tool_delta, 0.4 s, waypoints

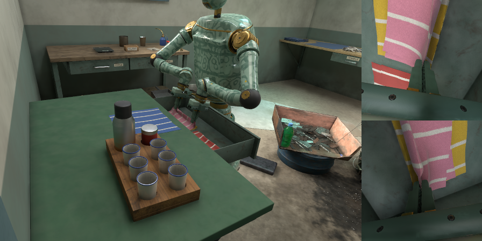R 9 592 1340, -23 96 -14, -84 -26 -47, 3. L 106 595 1173, -22 97 -12, 84 25 48, 2. Base. Camera 1297, 3 45 89, 100 -6 0

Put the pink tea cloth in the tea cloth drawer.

R500495502501500500497 L500504502499500500498 B500500500
